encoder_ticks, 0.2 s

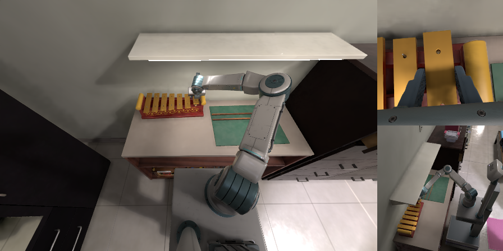R joints 34 67 70 101 79 -54 72, 685 104 150, 51 3 -86, 6 -100 0, 39. Torso joints 536. Base. Camera -4 150 776, 57 0 -82, 1 -100 0
2432,2810,2849,3202,2944,1434,2866,39,536,0,0,2048

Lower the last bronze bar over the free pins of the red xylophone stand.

2435,2808,2852,3205,2944,1433,2868,29,537,0,0,2048
